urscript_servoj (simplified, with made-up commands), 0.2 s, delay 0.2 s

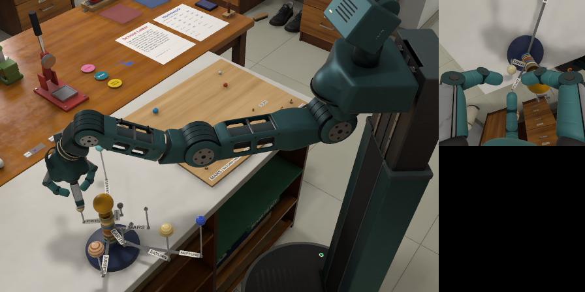R joints -13 82 39 -13 -83 -163, 720 120 231, 0 0 -100, -99 13 0, 33, tips 0 -25 137, 21 12 137, -21 12 137. Torso joints 515. Base. Camera 420 936 1167, -5 -72 -69, -100 5 2
servoj([-0.2236, 1.4342, 0.6760, -0.2262, -1.4514, -2.8404])
rq_move(198)
set_thumb([0.000, -0.025, 0.137])
set_index([0.021, 0.012, 0.137])
set_middle([-0.021, 0.012, 0.137])
set_torso([0.515])
set_base([0.000, 0.000, 0.0000])

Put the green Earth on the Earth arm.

servoj([-0.2237, 1.4527, 0.6630, -0.2260, -1.4567, -2.8416])
rq_move(199)
set_index([0.022, 0.013, 0.137])
set_base([0.000, 0.000, -0.0002])
